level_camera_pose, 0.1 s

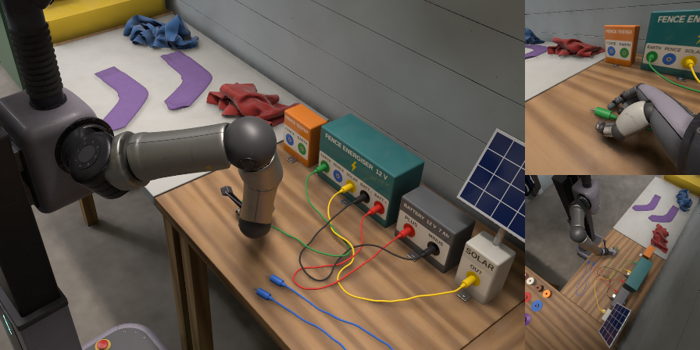R -37 962 1062, -51 67 54, 73 0 68, 18, tips 13 18 104, 13 59 105, 6 37 63, -9 33 56. Base. Camera 974, 0 63 78, 100 0 0
R491740515449567554573500568018t500500500i500500500m500500500r500500500 B500500500

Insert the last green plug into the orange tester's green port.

R490741516449567555574500568013t500502500i500496500
